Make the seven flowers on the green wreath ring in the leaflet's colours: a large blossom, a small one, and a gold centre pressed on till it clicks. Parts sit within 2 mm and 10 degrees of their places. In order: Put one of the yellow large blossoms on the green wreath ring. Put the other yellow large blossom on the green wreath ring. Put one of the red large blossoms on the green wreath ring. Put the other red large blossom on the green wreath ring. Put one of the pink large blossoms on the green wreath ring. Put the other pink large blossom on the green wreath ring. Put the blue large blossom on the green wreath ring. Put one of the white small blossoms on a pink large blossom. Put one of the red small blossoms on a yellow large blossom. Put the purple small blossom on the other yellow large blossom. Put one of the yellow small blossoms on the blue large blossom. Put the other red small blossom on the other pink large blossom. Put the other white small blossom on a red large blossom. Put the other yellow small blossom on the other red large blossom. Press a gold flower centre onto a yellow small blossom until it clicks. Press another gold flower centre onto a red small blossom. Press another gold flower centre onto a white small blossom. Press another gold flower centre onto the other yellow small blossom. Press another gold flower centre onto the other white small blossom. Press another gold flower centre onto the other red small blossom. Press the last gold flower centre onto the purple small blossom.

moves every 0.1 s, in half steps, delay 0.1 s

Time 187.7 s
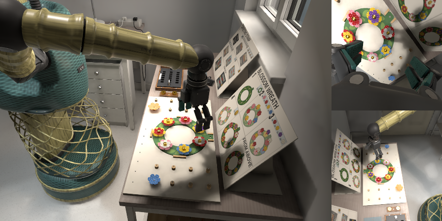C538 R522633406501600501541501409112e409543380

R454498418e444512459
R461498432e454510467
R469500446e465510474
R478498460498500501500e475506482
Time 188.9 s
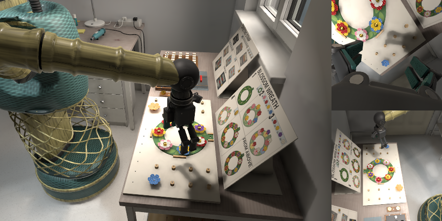C538 R511633387500600501541501409112e396546370

hold
hold
hold
hold
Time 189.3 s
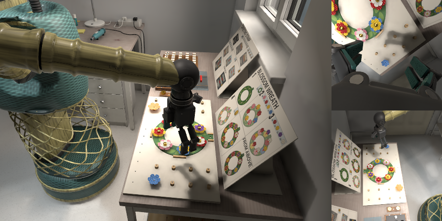C538 R511634386500600501541501409112e396546370

done
